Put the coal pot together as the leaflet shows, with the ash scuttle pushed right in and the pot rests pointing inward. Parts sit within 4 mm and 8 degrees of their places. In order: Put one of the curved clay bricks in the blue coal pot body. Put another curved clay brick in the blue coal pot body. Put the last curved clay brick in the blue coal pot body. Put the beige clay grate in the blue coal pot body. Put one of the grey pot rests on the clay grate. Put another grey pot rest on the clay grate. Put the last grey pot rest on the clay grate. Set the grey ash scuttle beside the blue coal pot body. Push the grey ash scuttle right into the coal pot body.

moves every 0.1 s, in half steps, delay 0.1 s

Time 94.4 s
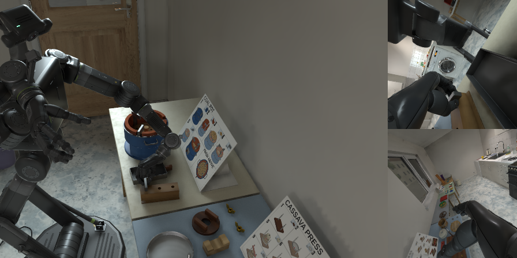C537 R436632412588546492490502401096t515488623i521606624m504606625r487607622l472604602e338637398 L459785525494587451597518519008t515465624i523443626m506442625r490460562l479461557e434712592

L500442502r500500497l500500498
L498436502
L498430504500498500500t501483494r500499497l500500498
L492424514500488500500
L479418526500474500500l500499498e484460596
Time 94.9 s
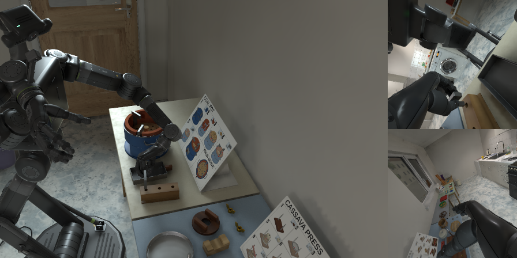C537 R436632412588546492490502401096t515488623i521606624m504606625r487607622l472604602e338637398 L459771525495587451597517520007t515465625i525445626m507442625r490460558l479460554e435704602

L467414537498462500500e469456619
L461412539498458500500t502483494r499499499e459452619
L465414541498456498500
L471416541500456498500l500499499
L479422548500456500500r500499499
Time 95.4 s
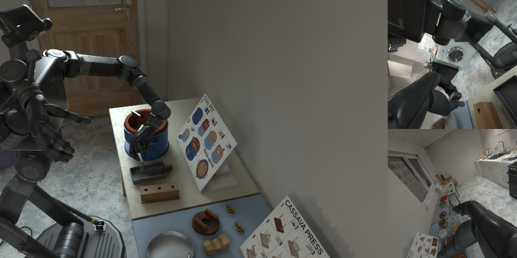C537 R436632412589546492490502401096t515488623i521606624m504606625r487607622l472604602e338638398 L452751534512587452585515550007t515465624i525444626m507442625r490459557l478459552e425693629

L491430552498458500500
L507440560498456500500e438456573
L521448566500456498500
L536458573500458498500
L550466579500458498500
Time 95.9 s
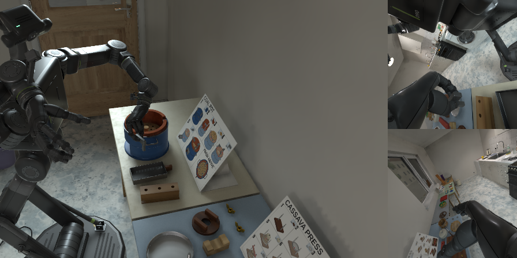C537 R436632412589546492490502401096t515488623i521606624m504606625r487607622l472604602e338638398 L453736547529587460562515577007t515465624i525444626m507442625r490458556l478458551e410683646

L564474585500458500500
L570476590502456500500
L572478590502456498500e461476525
L572478590502456498500
L566482589500456498500
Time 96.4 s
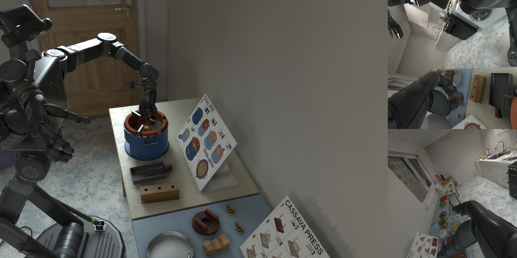C537 R436632413589546492490502401096t515488623i521606624m504606625r487607622l472604602e338638398 L468730569542587474531513594007t515465624i525444626m507442625r490458556l478458551e400679653

L558486589502456498500
L540496593502456498500
L518510598502456498500
L488526602502458498500
L460540599502462498500
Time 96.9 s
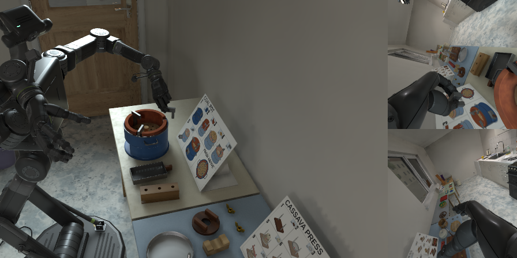C537 R436632413588546492490502401096t515488623i521606624m504606625r487607622l472604602e338638398 L478729592550586492495513599007t515465624i525444626m507442625r490458556l478458551e387677658

L448548587502468498500
L450556573502472500500
L467556549502482500500
L485552526500490500500
L498540510
